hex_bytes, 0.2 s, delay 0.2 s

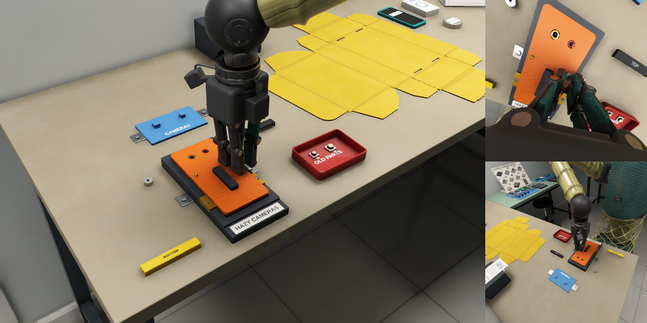R -3 488 598, 0 100 1, 68 -1 73, 15. Base. Camera 536, 1 64 77, 100 -1 0

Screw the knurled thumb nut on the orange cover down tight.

80E8568067FA80A317BFB800800800
